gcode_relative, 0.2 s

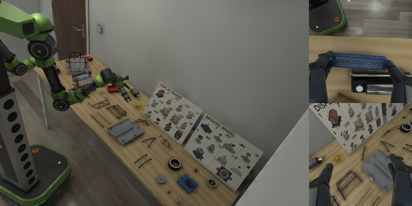R 401 -605 260, 30 -57 -77, -88 -47 0, 126, tips 0 -75 146, 12 74 147, -12 74 147. L 562 287 60, -15 8 -98, 43 90 1, 121, tips 0 68 146, 12 -70 147, -12 -70 146. Base. Camera -744 -1130 1153, 77 22 -60, 38 -91 16

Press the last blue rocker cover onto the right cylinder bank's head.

T2 G91 G1 X-0.3 Y-2.2 Z3.7 A0.0 B0.0 C-0.2 S106.0
T2 M100 (thumb) 0.0 4.8 -0.8
T2 M100 (index) 0.0 -3.7 -1.0
T2 M100 (middle) 0.0 -4.7 -1.0
